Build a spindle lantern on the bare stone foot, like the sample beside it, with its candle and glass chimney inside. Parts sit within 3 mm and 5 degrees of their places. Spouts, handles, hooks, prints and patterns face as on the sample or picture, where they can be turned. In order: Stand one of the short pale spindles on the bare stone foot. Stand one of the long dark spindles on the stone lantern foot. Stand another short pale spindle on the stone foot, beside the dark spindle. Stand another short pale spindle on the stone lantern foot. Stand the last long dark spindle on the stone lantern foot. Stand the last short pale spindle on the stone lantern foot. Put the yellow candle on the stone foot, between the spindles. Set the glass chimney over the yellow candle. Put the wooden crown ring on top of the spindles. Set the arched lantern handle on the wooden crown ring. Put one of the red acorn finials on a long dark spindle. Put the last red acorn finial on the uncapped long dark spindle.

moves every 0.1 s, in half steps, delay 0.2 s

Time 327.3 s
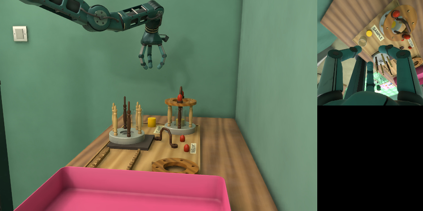C512 R490526576501600499521499402049t500467652i529516653m472516652e440477520

hold
hold
hold
R500502500
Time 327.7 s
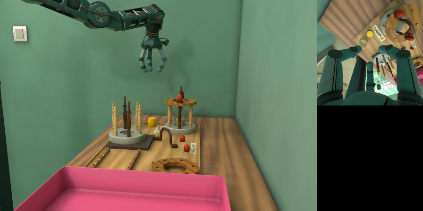C512 R490528576501600499521499402049t500467652i529516653m472516652e440476520

R500510500e499514498
R498522499e499526498
R500532500e501534498
R500540500e500542500
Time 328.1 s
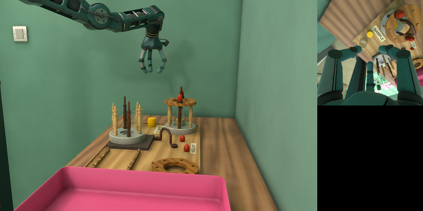C512 R490531576501600499521499402049t500467652i529516653m472516652e440479520

R500550500e501548498
R500556500e501548498
R500552500e501546498
R500548500e501546498
